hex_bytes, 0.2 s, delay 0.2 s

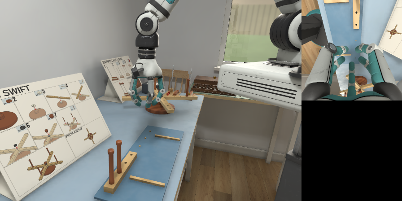R -9 220 678, 1 100 0, -30 0 95, 40, tips 0 -28 147, 26 -8 146, 16 23 146, -16 22 146, -26 -9 147. Camera 428, 1 31 95, 100 -4 0

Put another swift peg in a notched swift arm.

99E643888800800800BF1800800800800800800800800800800800800800800800
